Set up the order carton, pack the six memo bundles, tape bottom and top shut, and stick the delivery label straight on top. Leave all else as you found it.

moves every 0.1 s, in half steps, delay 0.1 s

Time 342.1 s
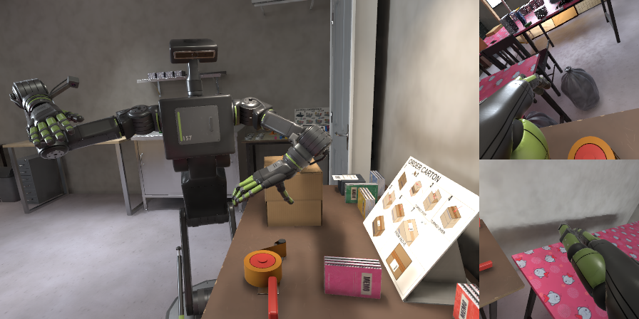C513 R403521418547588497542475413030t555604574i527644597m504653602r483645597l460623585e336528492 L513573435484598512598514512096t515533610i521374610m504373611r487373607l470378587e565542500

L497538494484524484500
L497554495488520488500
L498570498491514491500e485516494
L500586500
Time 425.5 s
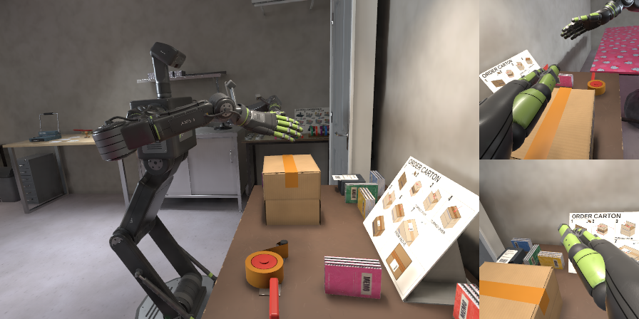C513 R524531486518567572598490484029t556604574i527643597m504653602r482645597l460623585e421520430 L533542585461579453458530585030t555396574i527356597m504347602r482355597l460379588e485531675

R494514517515508506500 L493506507487472520500
R494514515515510506500 L493506507487472522500
R494514515516510504500 L493506505487474522500
R494514517516508504500 L493506505489474521500
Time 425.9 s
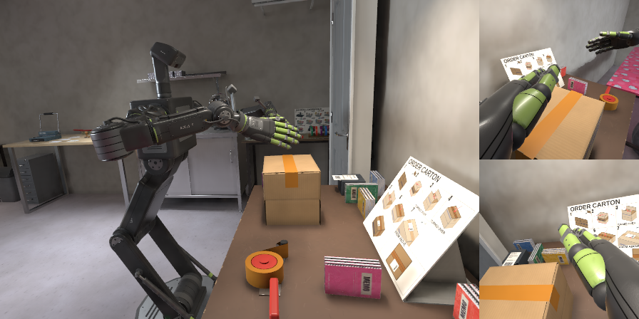C513 R523534490520558579597499476029t556604574i527643597m504653602r482645597l460623585e419521429 L532543585461566436433528569030t555396574i527356597m504347602r482355597l460379587e477532680

R494514517515508506500 L493506505489472521500
R494514515513508506500 L493508505487472522500
R494514515515508506500 L491508505487472522500
R494514517515508506500 L491506505489472523500
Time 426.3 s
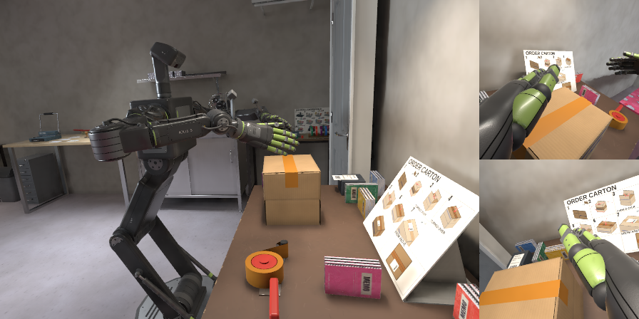C513 R522538493524549584595505470029t556604574i527643597m504653602r482645597l460623585e418521429 L531545586466553422416520551030t555396574i527356597m504347602r482355597l460379587e470531685

R494514517516508504500 L491506505489472523500
R494514517516508504500 L491508505487472522500
R494514515515508506500 L491508505487472520500
R494512517515508506500 L491506505489472521500l500500499
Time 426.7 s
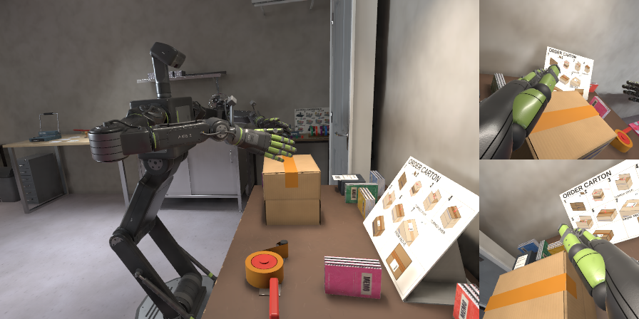C513 R521541497527540588593513465029t556604574i527643597m504653602r482645597l460623585e417522429 L530546587476540411405508530030t555396574i527356597m504347602r482355597l460378587e463528689

R494514517515508506500 L490506503489472523500
R494512513512508504500 L492504503491478519500
R495506507508504503500 L494502503494486511500l500500499
R497502506506502503500 L496502501495490507500l499497496
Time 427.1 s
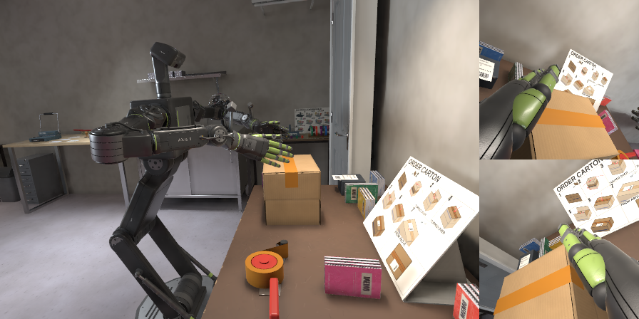C513 R520544500530532590590521462029t556604574i527643597m504653602r482645597l460623585e417523430 L529548587488530406401496512030t555396574i527356597m504347602r482355597l461380589e459523691

R497502506504502503500 L498502502495492507500e502484502
R495502505504502501500 L496500501497492508500l499496495
R495502505504502501500 L494498499497492506500
R495504505504504503500e502502500 L494500499497492508500e496504501
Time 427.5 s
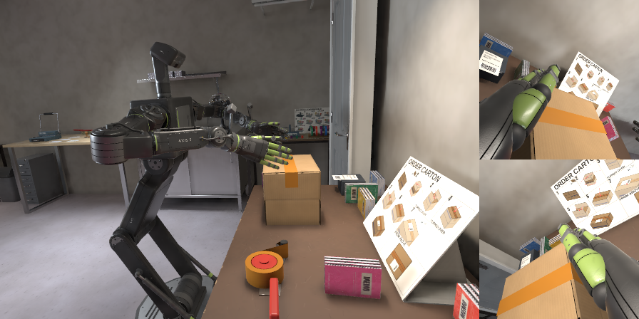C513 R520545501532529590589524461029t556604574i527643597m504653602r482645597l460623585e417523430 L529548587493526404401490504030t555396574i527356597m504347602r482355597l460380589e459520692

R497504508506504503500 L494502499497488508500
R495508509508504503500 L494506501495484509500
R495500507508504501500 L494496501492484511500
R497508510508504503500 L496502501494484511500
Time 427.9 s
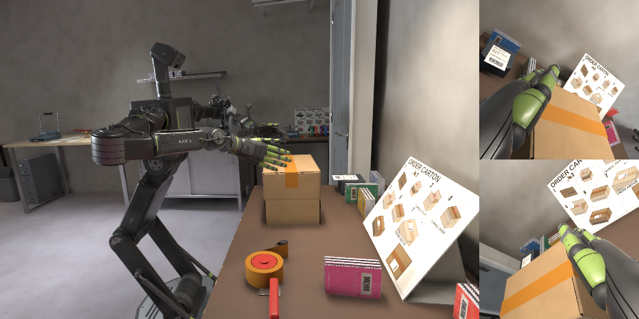C513 R520546503534525590587527459029t556604574i527643597m504653602r482645597l460623585e417524430 L528549587499523403401484497030t555396574i527356597m504347602r482355597l460380589e457523692

R498512512510506503500 L496506499492482513500
R498518514514506504500 L494510499489478519500
R502530516514506504500 L500520498489478519500
R508542517510506503500 L505534495492480515500
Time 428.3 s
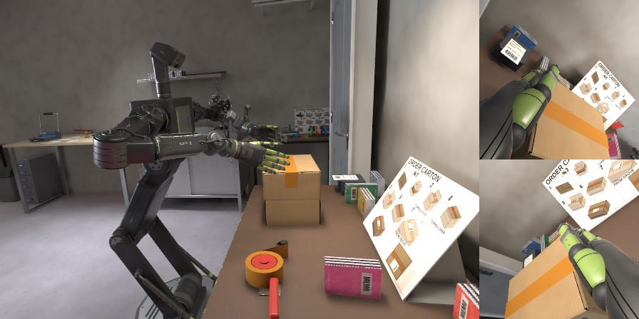C513 R520549505537519591585533458029t556604574i527643597m504653602r482645597l460623585e418527430 L528550587511518402405472484030t555396574i527356597m504347602r482355597l460380588e456526692

R516556516508506503500 L514550490494486511500
R524568515506504503500 L522564485495490507500e511578475
R532580515 L531580482497494504500e503600466
R536588515 L533590482e498602459
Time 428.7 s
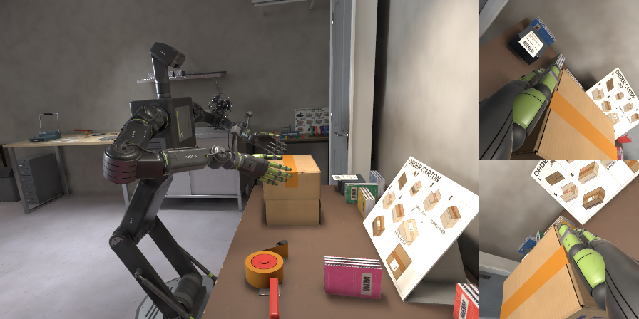C513 R524561509540514590582538458029t556604574i527643597m504653602r482645597l460623585e423538433 L531560585521514403410463475030t555396574i527356597m504347602r482355597l460380588e458538689

R525562510 L522562487e498568469
R508522503 L507522495
hold
hold
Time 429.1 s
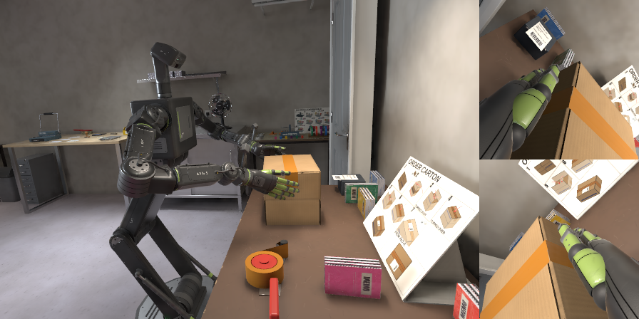C513 R530574511540514591582538458029t556604574i527643597m504653602r482645597l460623585e427548437 L537574582522514403411462475030t555396574i527356597m504347602r482355597l460379588e458552683

hold
hold
hold
R502498498 L500498500
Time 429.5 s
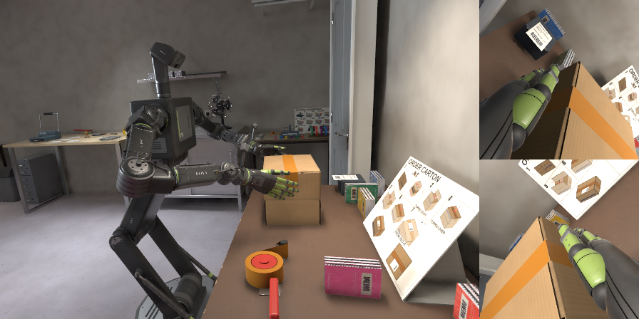C513 R529574511540514590582538457029t556604574i527643597m504653602r482645597l460623585e427548437 L536574583522514403411462474030t555396574i527356597m504347602r482355597l460379588e458552683

R500498498
hold
hold
hold
R499508520 L495508479
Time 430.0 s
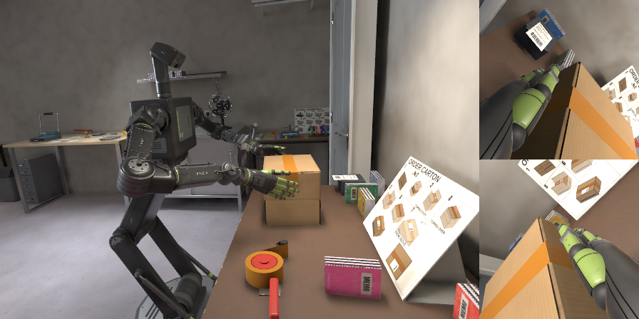C513 R530574511540514590582538457029t556604574i527643597m504653602r482645597l460623585e427548437 L536574582522514403411462474030t555396574i527356597m504347602r482355597l460379588e458552683

R501518538 L494516459
R502516541 L494516457
R501510535e514528518 L495510465
R500504528e512518514 L494504471
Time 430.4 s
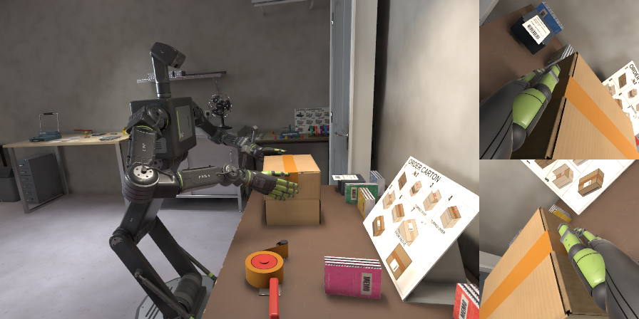C513 R530577517540514590582538458029t556604574i527643597m504653602r482645597l460623585e429554440 L536577576522514403411462475030t555396574i527356597m504347602r482355597l460379588e460559678

R498498526 L495500475
R501498524m500499501 L495498477
R501498524502500500500m500499502 L495498479
Rm500499502 L494498483498502502500
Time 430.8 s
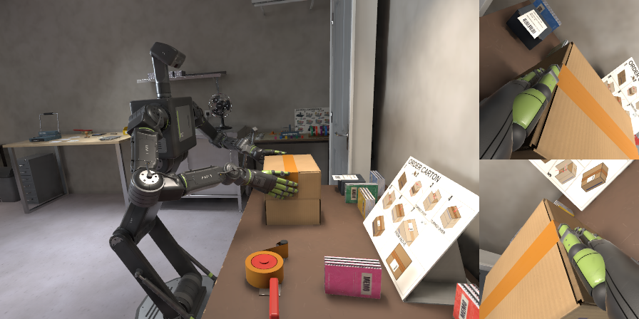C513 R531578522541515590582538456031t556604574i527645595m504655599r482646596l460623585e431558443 L535577570523515404411463474031t555396574i527355596m504345600r483354596l460379587e461564674

R496498516 L494498487m500503504l500499498
Ri500496504m500496505 Li500503503m500504505l500499498
Ri500496505m500495506r499497504 Lm500505506r499503503
R496494512m500495507 L493494489i499504504r499503504l500499498
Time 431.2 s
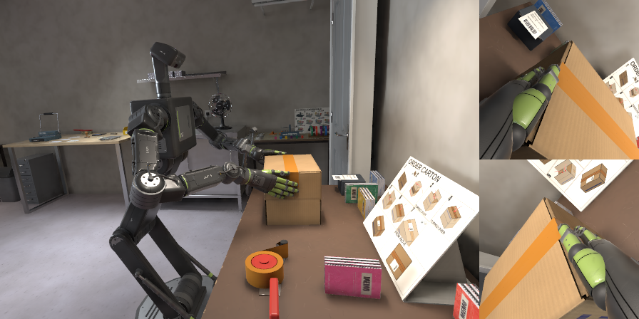C513 R531578523543516589581537455033t556604574i527646593m505657597r483647594l460623585e431560444 L536578570524516404412463472032t555396574i527354594m504344598r483353595l460378586e461565672

R496478512504494501500m500494507r499496505 L493478489m500505506l499499497
R498458512504494503500i499495506r500495506 L495458489495506503500m500506507l499499497
R503450510505494507500i500494507m500495506r500495506 L500450486497506510500i500503504r500504505l500499497
R507452507506494515500i500494507m500494507r500495506 L504452482498506518500m500507507l500499496
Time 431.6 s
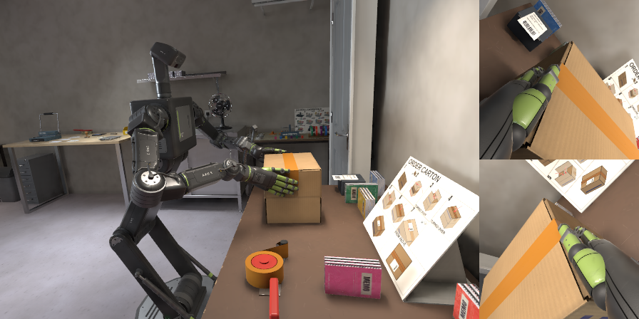C513 R532574523543516589580538454032t556604574i526646594m504656599r482647595l460623585e432557443 L536574569524516404412462471032t555396574i526355594m504344599r482354596l460378586e463563673

R514456504509494523500i500494507m500493508r500495506 L513454480497508524500m501507508e559452498
R518458500510494530500 L517458476498508530500i500505505m501507508r500504505l500499496
R520460499509496534500i501494507m501493508 L520460474499508536500i501505506r500505505l500500501
R520460499507496535500m501492508r501495505 L520460474499510536500i501505506m501508509l500499500
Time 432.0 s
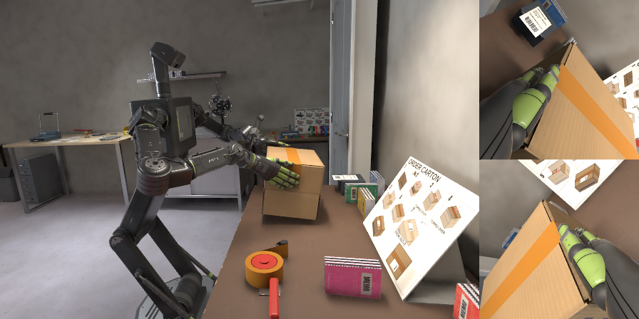C513 R535565520541521589571553454031t556604574i526644596m504655600r482646597l460623585e440547440 L540565568521522405420447470031t555396574i526355595m504345599r482353596l460377583e474554672

R518464500509494536500i501495505e548454505 L520462474499510536500m501508509l500500501
R520468501511494536500 L520468472499510538500i500505505l500501502
R520474501511496536500i500495505 L520476471497508538500i500505505m500508509r500504505
R520482503511496536500i500496504 L520482471497508536500m500508508
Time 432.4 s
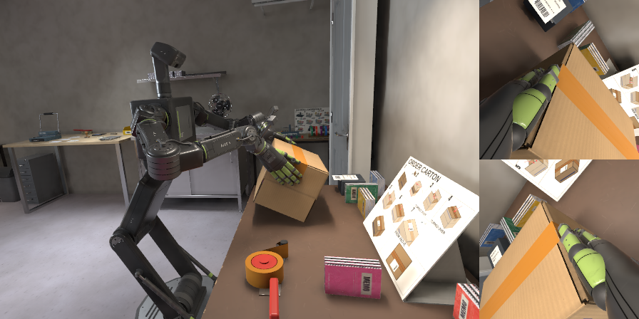C513 R539560517537528589555570455029t556604574i527643598m504653602r482644598l460623585e449537440 L545560565514529405435430469030t555396574i527356596m504346601r482355597l460376583e486547666

R520490503511496536500m500493507 L520490471499508536500
R522496501511496534500 L520496471499508538500m500509508
R522504501513496534500i500496504m500493508 L520504471497508538500
R520512501513498536500 L518510470497506538500
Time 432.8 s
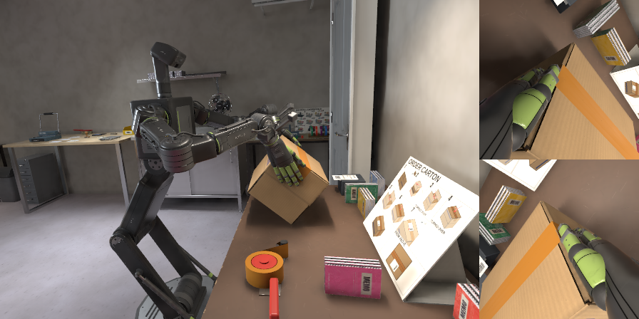C513 R544558514530534589533584457029t556604574i527643597m505653602r482645598l460623585e457534444 L551558562504535406456416467030t555396574i527357597m504346601r482355597l460377585e496542657

R520518503513498536500 L518518470497506538500m501509509r500503503
R520524503515500534500 L520524471497504538500i500504505
R520528501515500534500 L520528471497504538500
R522530501513500534500i500496504 L519530468497504536500m500509510r500504504
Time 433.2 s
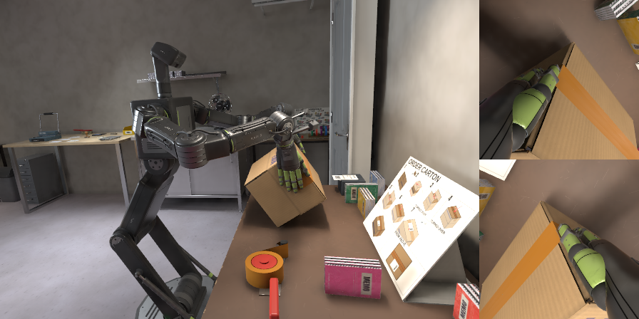C513 R549563510520537591504592461030t556604574i527643597m505654602r483645597l460623585e466533451 L557563558490538408484408464030t555396574i527357597m505347601r482355597l460377585e503540645

R520530501514500532500 L518530470495504534500
R516528504513502526500 L514530472496502532500i500504504
R509528509512502516500i500496505 L505528477493500519500i500503503m500509509r500503503
R502528514509500505500r500496505 L496528483493500509500
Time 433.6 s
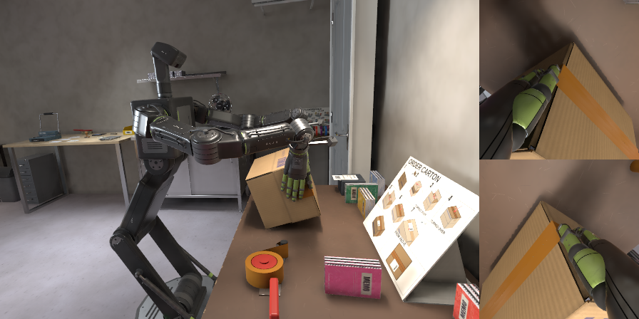C513 R553570507512538592482592465030t556604574i527643597m505654602r483645597l460623585e476533460 L561570555480538410504408461030t555396574i527357597m505347602r483356598l460377585e508538629

R500528518i500496505 L492528487i500504504
R500526518i500496504m500492508 L494526487i499504504
R500514516 L494514485
Ri499496504r499497504 L494502485r499503504
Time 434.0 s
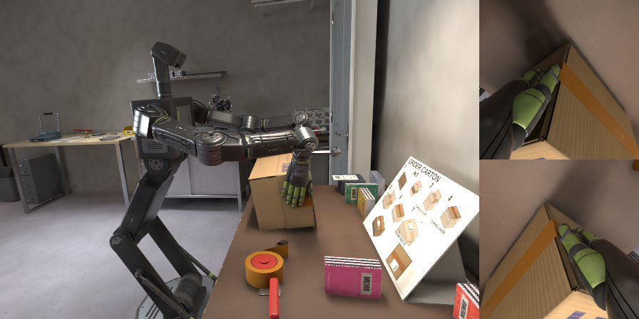C513 R554578507510538592477591465030t556604574i527643597m504654602r483645598l460623585e477535463 L562578554477538410509409459030t555396574i527357597m504346602r483356598l460377585e508539626

R500496516r499497503
Rr499496504 Lm501509510r499503503
R500498516i499497504 L494496485
R500510516r499497503 L494508485r499503503
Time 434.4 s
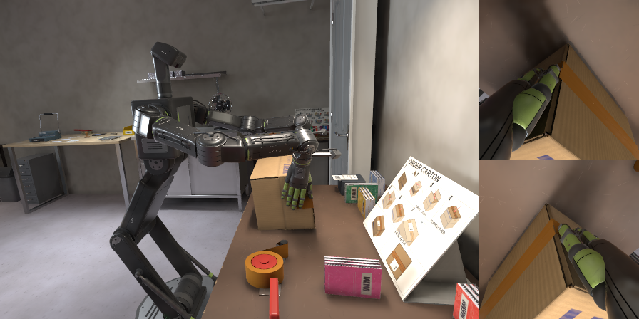C513 R554579507510538592477591465029t556604574i527643597m504653602r482645598l460623585e477536463 L562579554477538410509409459030t555396574i527357597m504346601r483355598l460377585e508540625

R500520514m501493507r499497502 L493518489m501509509
R497516504i499498502r500498501 L496516499i499504505m501510510
R493510491i499498502m502495505r500499500 L499506510
R493504479i500500499m501495504r500500498 L500500518
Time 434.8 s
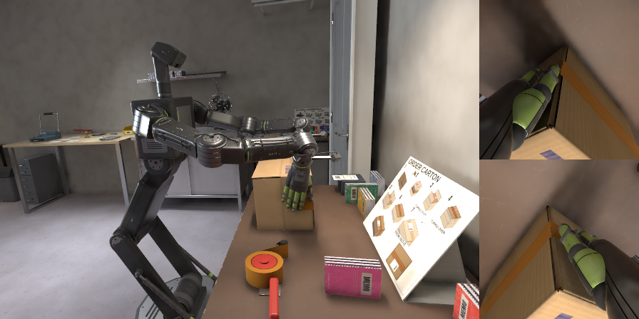C513 R554582507509538592477591465027t556604574i526641600m504651604r482642601l460623585e477537464 L562582555476538410509409459030t555396574i527356596m504346602r483356598l460377585e507541625

R491502475i501502497m501497503r500501496 L501500524492498499500r500499500
R487502478503502490500i501503496r500504495e481502477 L497500524493498491500i500497497m501503503r501497497e493508535
R486500486499502482500m500506495r500504495 L491502521494498483500i501496496m500496496
R483500494496500471500m499507493 L484502516494498473500m500493493r500497496
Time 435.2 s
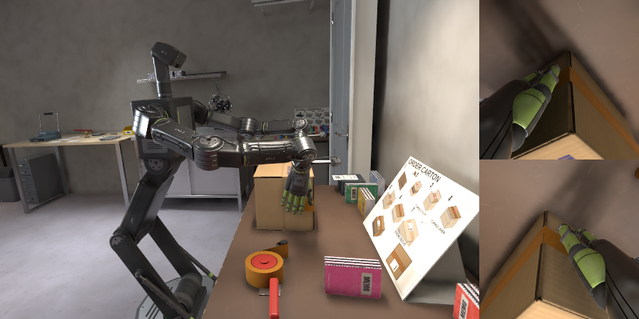C513 R553583502511535593479592468025t556604574i526641599m505646609r482641602l460623585e474538460 L563583559477534409508407463024t555396574i526360601m505355611r482357600l460377585e506543631

R480502499495500465500 L483502510493500467500i500499498m499493492r500497497
R479504503495500465500 L481504507493500465500m499495495
R479502503495500465500 L481504505493500465500r500498498
R479502503495500465500 L481504505495500465500i500501500m500499499r500499498
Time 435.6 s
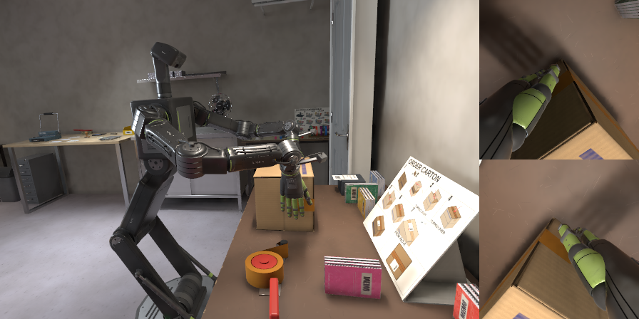C513 R549584501520535592502593464029t556604574i527643597m504653602r482645598l460623585e463541450 L560584561486534407485406468028t555396574i526358599m504348603r482355597l460377585e500548644

R479504503495500465500 L481504505495500465500i500501500
R481504503493500465500 L479504503493500465500i500501500
R481504503493500465500 L479504503493500465500i501496494r500499498
R479504505495500465500 L479506505493500465500
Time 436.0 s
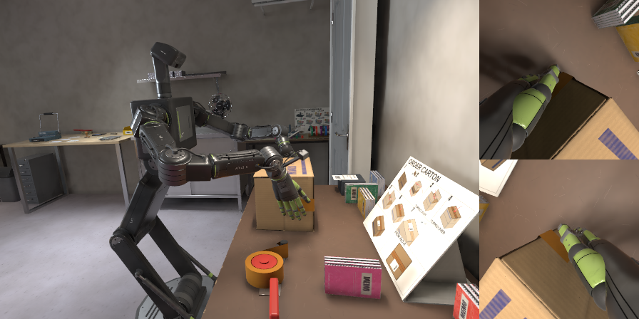C513 R546585501528533590527587460029t556604574i527643597m504653602r482645598l460623585e452544444 L556585562495532406460413472027t555396574i526362604m504347602r483356599l460377585e492553654

R479504503495500465500 L481506505493500465500
R479504503495502463500e462502485 L481506505493500465500e466514530
R479504503495502463500e463506489 L481506505493500465500i500497496r499497497
R481504503495500465500e467512493 L481506505493500467500
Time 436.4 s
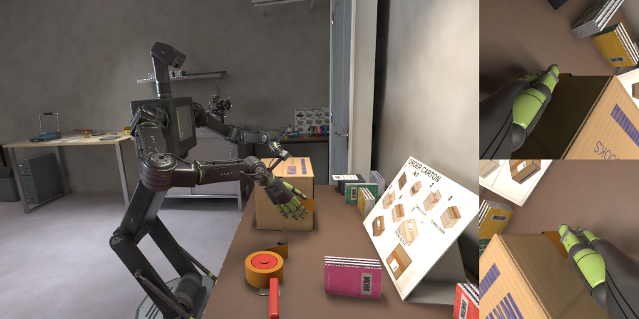C513 R542587502537528589550575456029t556604574i527643597m504653602r482645598l460623585e442545440 L552587563503528404438425476028t555396574i527359601m504347602r483357601l460377585e484557661

R481506505493500465500 L481506503493498465500i500501500
R481504505493500465500 L481504503493498465500i500497496r500498497
R479504505495500465500 L479504503493500465500r500499499
R481506503495500465500 L481506503493500465500r501500500
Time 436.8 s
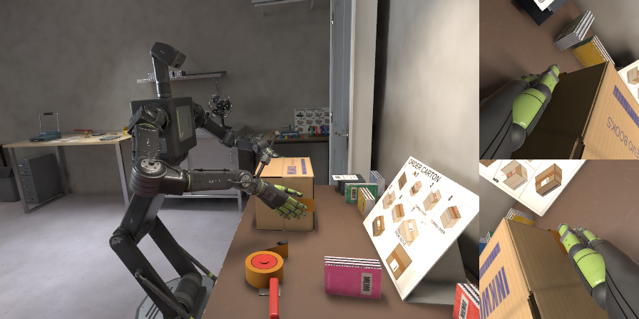C513 R538588503544521587568556453029t556604574i527643597m504653602r482645598l460623585e434549439 L549588563510521403420443479027t555396574i526361603m504347602r482355597l460377585e476563664

R481506503494500467500 L481506503493500467500r500501501
R488504502497500479500 L488504502495500479500r500501500
Li500501500r500501500
R500498500 Li501497496
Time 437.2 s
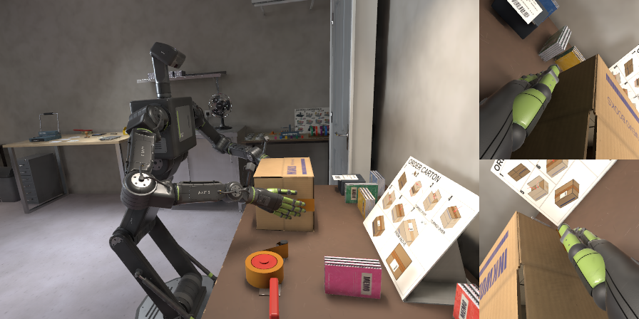C513 R535589503547514587579538451029t556604574i527643597m504653602r482645598l460623585e425559443 L546589564514514402409462482028t555396574i526359601m504347602r482355597l460377585e466570664

hold
R497498504 L496498499
R494502515 L487504490
R492508529 L479508477500498500500i500501500
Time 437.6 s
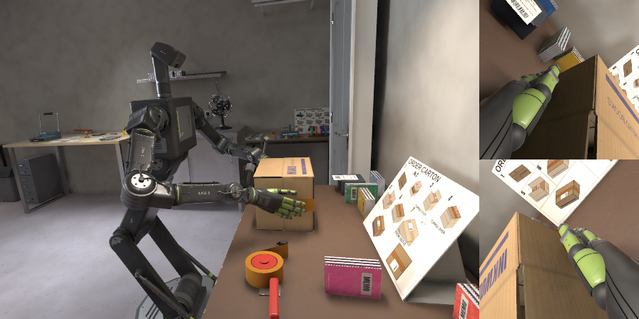C513 R535589503547514587579538451029t556604574i527643597m504653602r482645598l460623585e425559443 L546589564514514402409462482028t555396574i527359601m504347602r482356597l460377585e466571664

R494506531 L482506473i500497496
R500500526 L489500476i500497496
R503500523 L495498477i500495494
R503494525 L495496477i500497496
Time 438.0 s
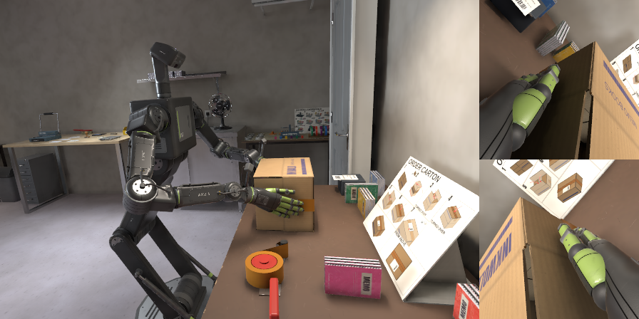C513 R534591509547514587578538451030t556604574i527643597m505654601r482645597l460623585e425565447 L543590559515514402410462481029t555396574i527359600m504347602r482356597l460377585e464576659

R501478522502498502500i500499502r500499501 L495478481499502504500i500499498r500499500
R502458516503496505500i500499502 L494458487499504506500i500503502r500500501e525480506
R502448512505494507500 L495450489499504508500i500503503m500503504e535472511
R502450512507494511500i500497504m500496505r500496504e530454472 L497452490498504512500i500504503m500504505
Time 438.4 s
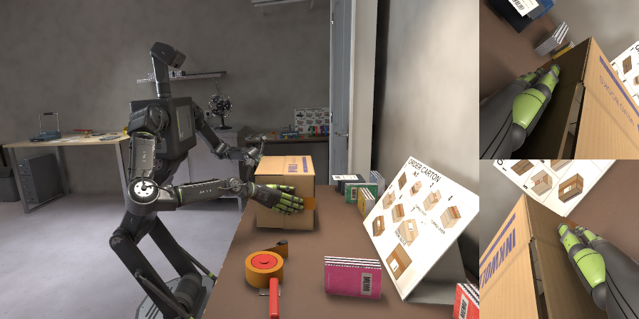C513 R535588511549516586577539449033t556604574i526646594m504657598r482648594l460623585e426565447 L543588557517515403411461478032t555396574i526355595m504344599r482353595l460377585e465576657

R505454511506496517500r501495505e536452473 L499456490500506518500i501502500m500505505
R507458511507496521500m500495506 L504460488501506524500i500504502m500504505r500502502
R511464512510494528500i501497504m501495507r501497504l500499501 L506466489502506531500i501503501m500505506
R513468510509494534500m501494507 L508468489501508535500i501502499m500505506r500503503l500500499
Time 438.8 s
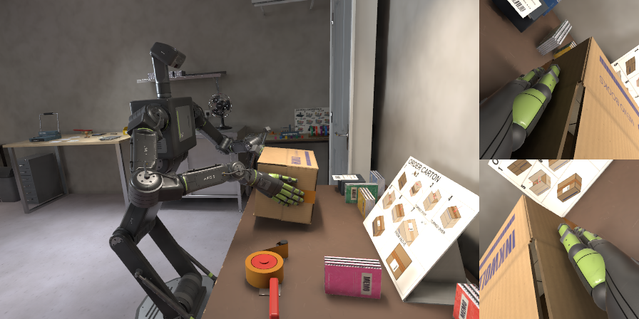C513 R537578510547520586570550450032t556604574i526645595m504656598r482647595l460623584e432557442 L545578557516520403417450476032t555396574i527355594m504344599r482353595l460377585e473570659

R513472510509494536500m500493508r501496505 L508470489501508536500i501502501m500506507r500504505
R511474510511496536500i501496504m500495506r500495506l500499502 L508472489503506537500r500505505l501500500
R511478512511496534500i501495505m500494507r500494507 L508478487503506537500i500502503m500508509r500505506
R512484512511496534500i501496504m500493507l500500501 L510484487501506536500i500502504l500500501
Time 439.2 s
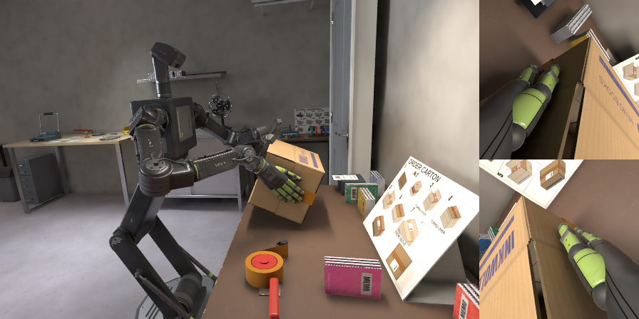C513 R540574510541528587554570452031t556604574i527645596m504655600r482646596l460623585e441549441 L548573556509528404433430474031t555396574i527356593m504344599r482353595l460377584e484562657

R515490510511496536500i500496504m500493508l501498502 L510490487501506536500m500509510
R516498512513496536500m500494507l500500499 L510496485501504536500i500502504m500509510r501506507
R516506512513496534500m500494507 L510504485499504536500m500510510
R516512512513496534500m500495506 L510512485499504538500i500503504m500510510l500500499
